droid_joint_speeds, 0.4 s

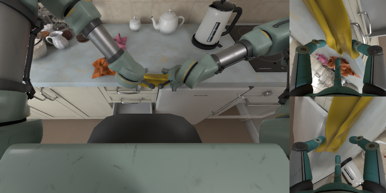R joints 103 34 -121 140 71 -96 145, 466 -147 944, 62 0 -79, 79 0 62, 70, tips 0 -45 147, 37 21 147, -36 21 147. L joints 119 2 -136 131 -152 75 -59, 466 45 943, 61 0 -79, -79 0 -61, 68, tips 0 44 147, 37 -22 147, -33 -19 147. Torso joints 367. Base. Head 0 60. Camera 93 -1 1384, 50 0 -87, 0 -100 0

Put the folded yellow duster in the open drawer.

[-0.02, -0.02, -0.02, 0.04, -0.01, -0.05, 0.07, 0.62, 0.000, 0.016, 0.000, -0.015, -0.008, 0.000, 0.014, -0.009, 0.000, -0.02, -0.02, 0.00, 0.03, -0.04, 0.04, 0.04, 0.63, 0.000, -0.015, 0.000, -0.013, 0.009, 0.000, 0.014, 0.005, 0.000, 0.000, 0.000, 0.000, 0.000, 0.00, 0.00]
